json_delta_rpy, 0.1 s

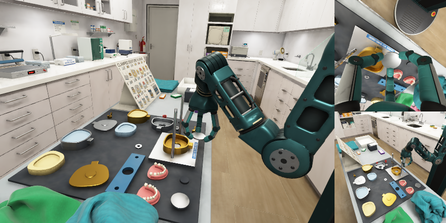R 302 -211 986, 3 3 -100, 5 100 3, 40, tips 0 -27 151, 27 16 152, -23 14 152. Base. Camera 362 345 1287, 8 -92 -38, -99 -11 5

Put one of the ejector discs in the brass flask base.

{"arm": {"position": {"x": 6.9, "y": -7.1, "z": 5.8}, "rotation": {"roll": 0.7, "pitch": 0.1, "yaw": -1.6}, "grip": 0.17}}
